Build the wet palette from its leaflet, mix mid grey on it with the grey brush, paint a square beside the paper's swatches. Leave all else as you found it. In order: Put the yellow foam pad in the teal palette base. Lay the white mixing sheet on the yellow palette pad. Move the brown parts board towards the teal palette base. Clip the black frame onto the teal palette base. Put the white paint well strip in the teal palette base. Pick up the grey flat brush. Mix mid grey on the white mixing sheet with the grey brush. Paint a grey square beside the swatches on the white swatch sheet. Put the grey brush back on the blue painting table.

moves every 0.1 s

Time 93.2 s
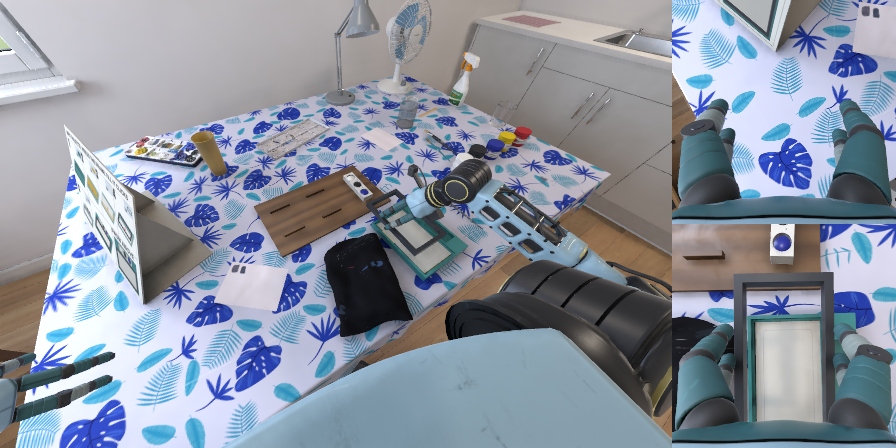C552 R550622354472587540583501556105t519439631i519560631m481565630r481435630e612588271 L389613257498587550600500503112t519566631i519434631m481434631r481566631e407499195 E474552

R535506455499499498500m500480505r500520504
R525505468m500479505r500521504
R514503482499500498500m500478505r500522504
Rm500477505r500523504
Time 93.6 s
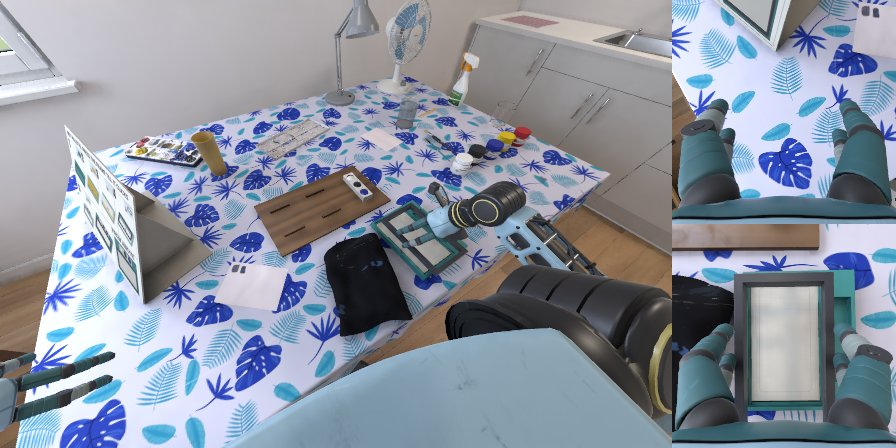C552 R559624343472587540583500556105t519439631i519560631m481565630r481435630e611590254 L389613257498586550600500503112t519566631i519434631m481434631r481566631e407499196 E474552

Rm500476505
Rm500475505r500524504
Rm500474505r500525504
Rm500473505
Rm500472505r500526505
Rm500471505r500527505
Rm500470505r500528505
Rm500469505
Rm500468505r500530505
R500500499m500467504
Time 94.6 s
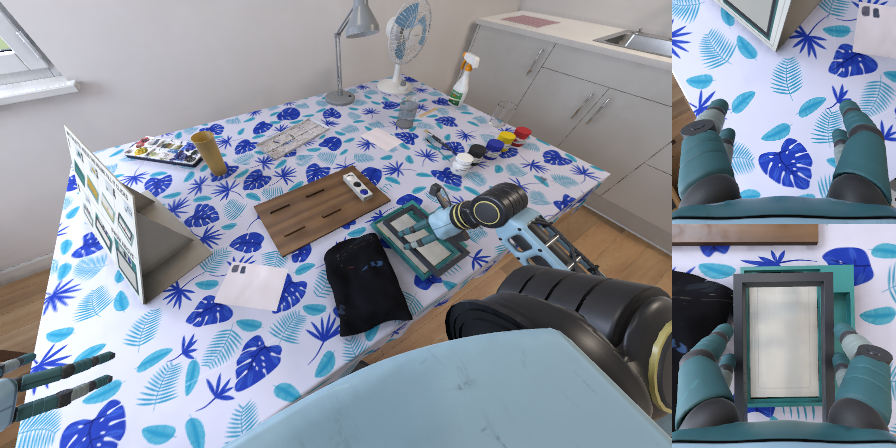C552 R560624342473588540583500556105t519439631i519560631m481565630r481435630e611590254 L389613257498587550600500503112t519566631i519434631m481434631r481566631e407499195 E474552

R499500499m500467504r500531504
Rm500466504r500532504
Rm500466504r500533504
Rm500465504r500534504
Rm500464504r500535504
Rm500464503r500536504
R500500501m500463503r500537504
R496505507m500462503r500538504
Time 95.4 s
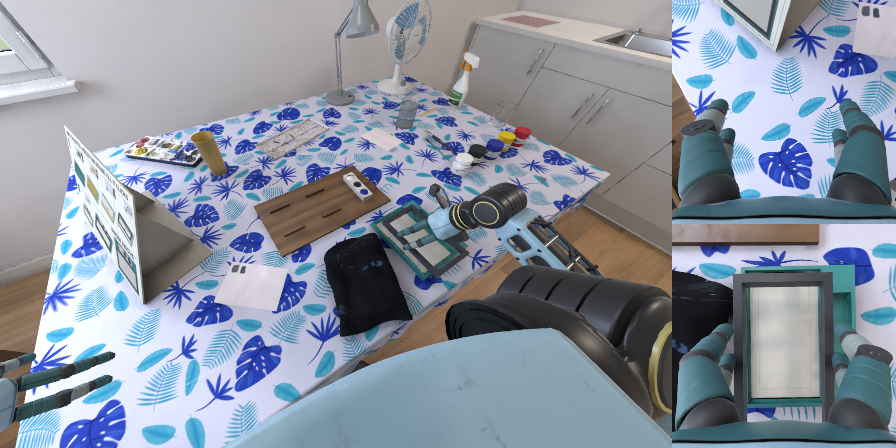C552 R560624342473588540583500556105t519439631i519560631m481564630r481435630e611590254 L389613257498587550600500503112t519566631i519434631m481434631r481566631e407499195 E474552

R492510514499499500500m500462503r500539504e504499520
R490514516m500461503r500540503e504498523
R491514515
R494513510m500460503r500541503
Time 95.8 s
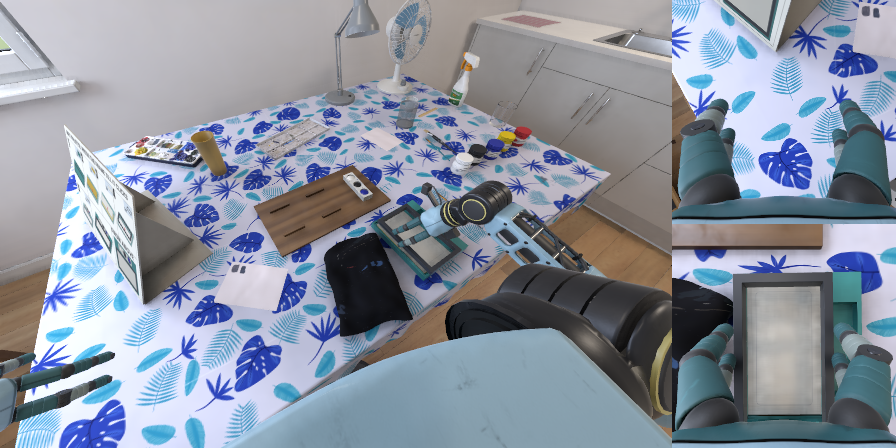C552 R557628346473588538582500557105t519439631i519560631m481564630r481435630e611589260 L389612257498587550600500503112t519566631i519434631m481434631r481566631e407499195 E474552

R496511505m500459503r500542503
R499511501r500543503
R500510500m500458503
R500507500r500544503
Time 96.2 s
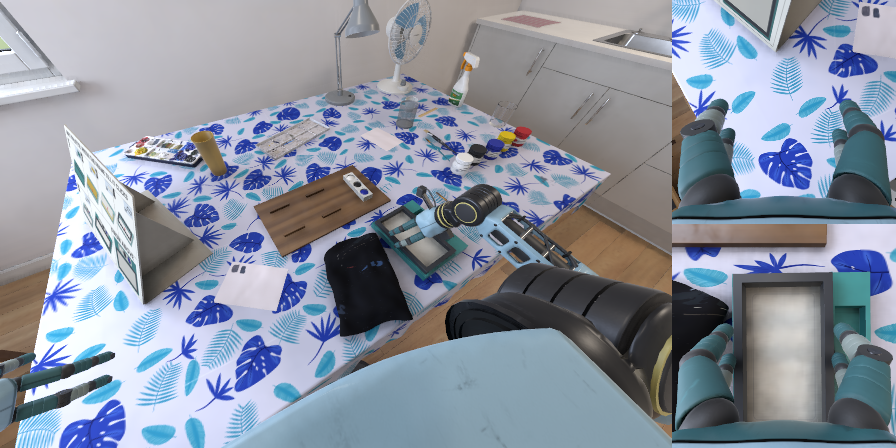C552 R556632348473588539582500557105t519439631i519560631m481564630r481435630e611590262 L389612257498587550600500503112t519566631i519434631m481434631r481566631e407499196 E474552

hold
Rm500457502r500545503
hold
Rm500456502r500546502
hold
R500501500t500488496i500513496m500468506r500534506
R500499500t500483493i500518493m500477505r500525505
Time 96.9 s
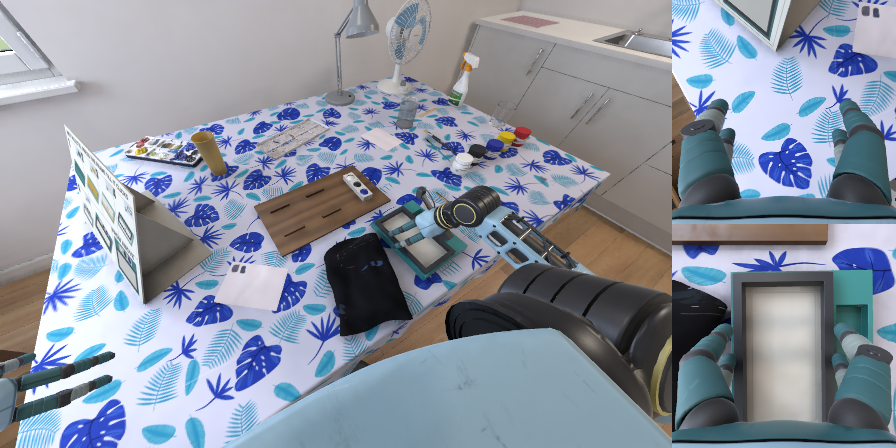C552 R556633348473588539582500557109t519437631i519562631m481564630r481435630e611590262 L389612257498586550600500503112t519566631i519434631m481434631r481566631e407499196 E474552

R500498500t500485493i500516493m500480504r500523505
Rm500483504r500520505
R500497500m500485503r500517504
R500496499m500488503r500514504
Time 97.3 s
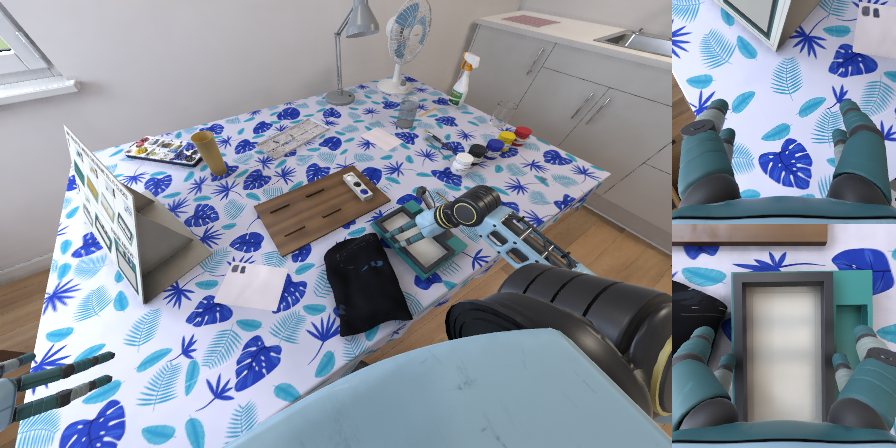C552 R556632348473588539582500557112t519422624i519577624m481565630r481435630e611590262 L389612257498587550600500503112t519566631i519434631m481434631r481566631e407499195 E474552

R500495499m500491502r500512503
Rm500493502r500509503
R500497499500500500500m500496501r500506502
Rm500498500r500503501
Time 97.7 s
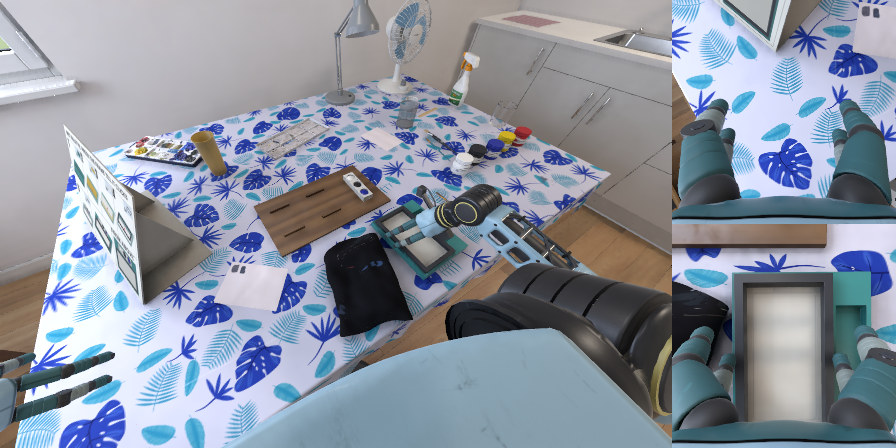C552 R556632348473588539582501557112t519422624i519578624m481566630r481435630e611590262 L389612257498587550600500503112t519566631i519434631m481434631r481566631e407498195 E474552

Rm500501500r500501500
Rm500504498r500497498
Rm500506497r500495497
Rm500509496r500491496
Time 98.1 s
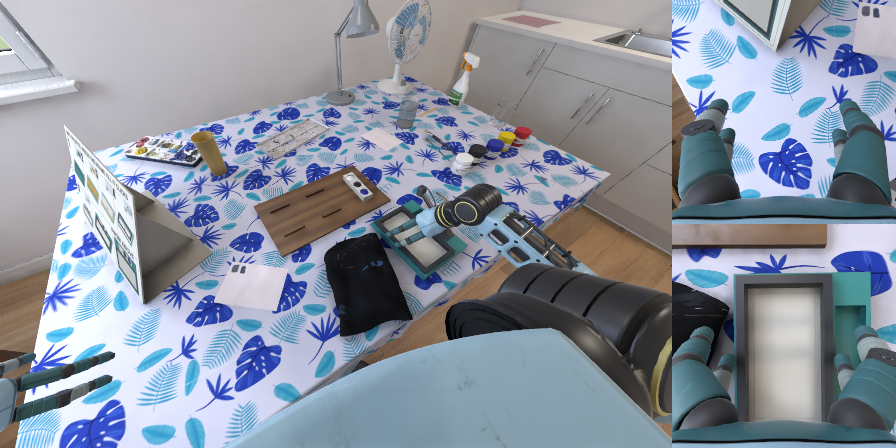C552 R556631348473588538582501557112t519422624i519578624m481568628r481434629e611590262 L389612257498587550600500503112t519566631i519434631m481434631r481566631e407499196 E474552

R501499499m500509496r500490495
Rm500507497r500491496
R500497500t500505504i500494504m500497503r500501502
R498488503t500511507i500488507m500489506r500508506
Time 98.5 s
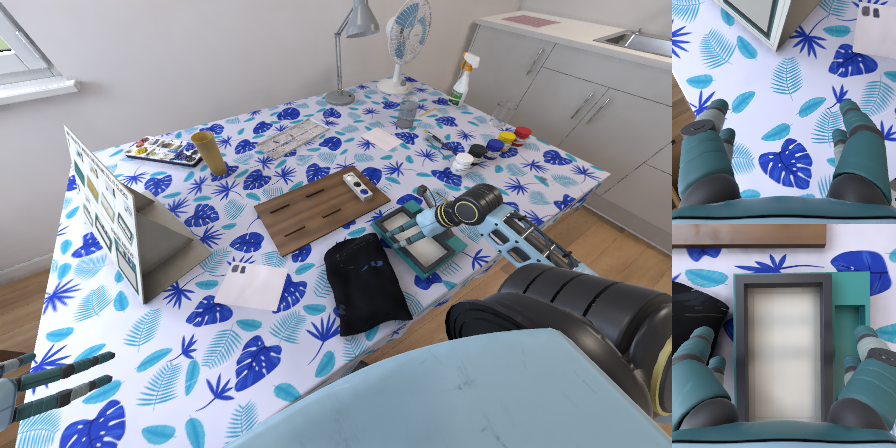C552 R556631348473588538582501557112t519423624i519577624m481576625r481424625e611590262 L389612257498587550600500503112t519566631i519434631m481434631r481566631e407499196 E474552

R494477508t500512507m500488506r500510506
R485471521501501500500t500513504i500489505m500487504r500512504e503490537
R474471535t500512501i500489502m500490501r500513501e503482556
R467475547501502501500t500513500i500488501m500487500r500513500e500472571
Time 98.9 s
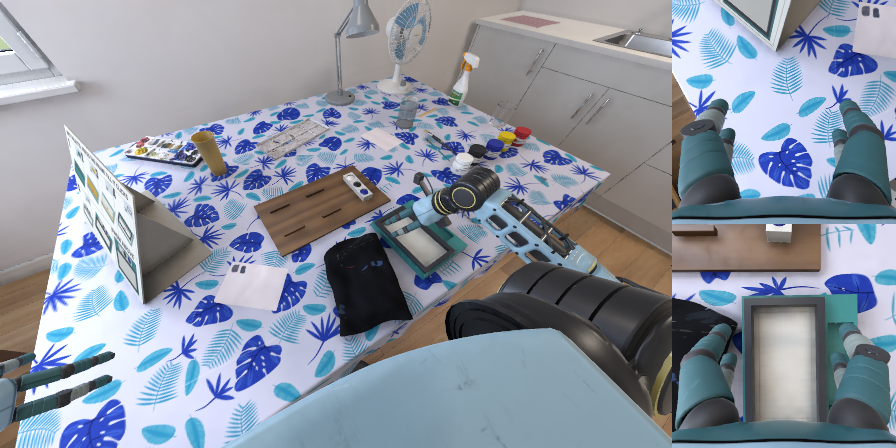C552 R553625352473588539583500556112t519437631i519566631m481563631r481436631e612587272 L389612257498586550600500503112t519566631i519434631m481434631r481566631e407499196 E474552

R463479552t500512500i500488500m500488500r500512500e496463575
R464484553501503501500t500512500i500489500m500488500r500512500e488464571
R467487553501503500500t500512500i500489500m500488500r500512500e475487560
R468489554502503500500t500512500i500489500m500488500r500512500e461511551
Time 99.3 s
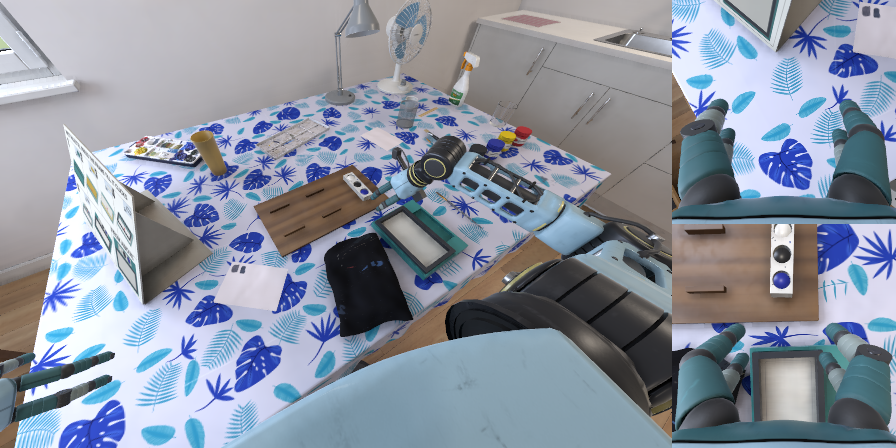C552 R540618370474588539584501554080t519454631i519550631m481548631r481452631e608577295 L389612257498587550600500503112t519566631i519434631m481434631r481566631e408498195 E474552

R464492555502502501500t500512500i500489500m500488500r500512500
R460496555502502501500t500505500i500489500m500490500r500510500
R458501554t500505500i500490500m500495500r500505500
R464507545i500495500m500496500r500504500
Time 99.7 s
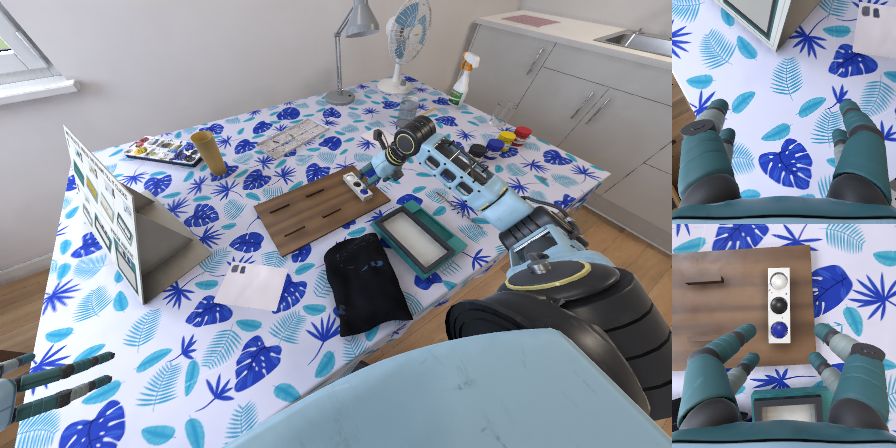C552 R528617388475588540586501551058t519464631i519538631m481536631r481464631e591586309 L389612257498587550600500503112t519566631i519434631m481434631r481566631e408498195 E474552

R473513533t500501500i500499500m500499500r500501500
R483513518t500504499i500494499m500492499r500508499
R492509508t500501500i500498500m500499500r500501500
hold
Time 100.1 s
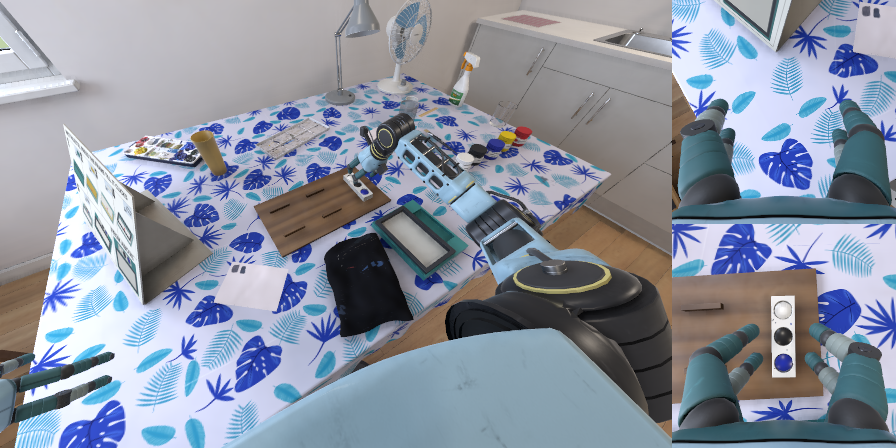C552 R522621396475588541586501552051t519467631i519534631m481533631r481467631e581588314 L389612257498587550600500503112t519566631i519434631m481434631r481566631e408498195 E474552

R499501500501500500500t500499500
Rt500499500r500499500
hold
hold
R496508505
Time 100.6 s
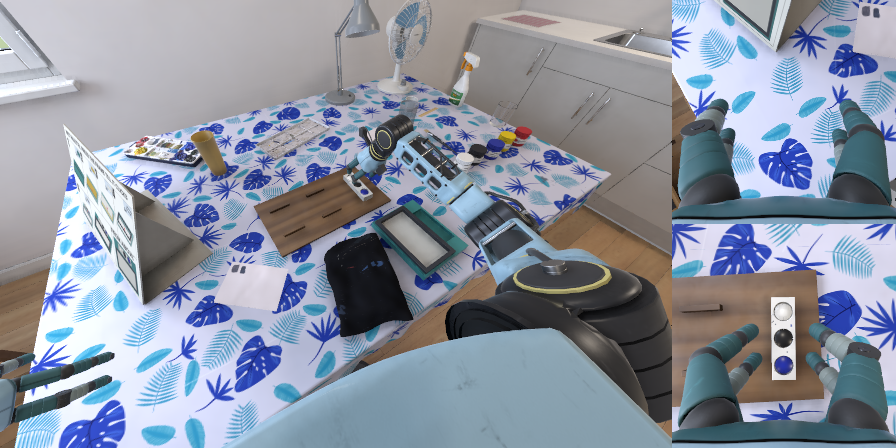C552 R521621397475587542586500551052t519466631i519534631m481534631r481466631e581588314 L389612257498587550600500503112t519566631i519434631m481434631r481566631e408498195 E474552

R492517511
R491524514
R492525512
R495522508
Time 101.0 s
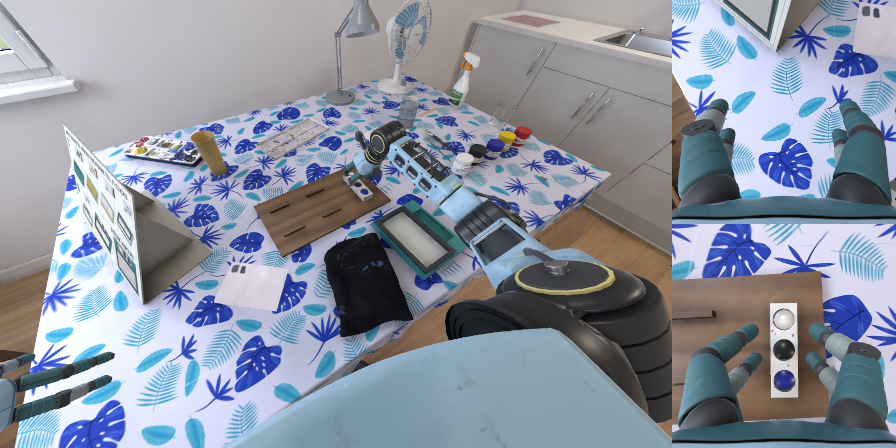C552 R519628400475588541586501552052t519466631i519534631m481534631r481466631e576589315 L389612257498587550600500503112t519566631i519434631m481434631r481566631e408498195 E474552

R496518505
hold
R499505501
hold
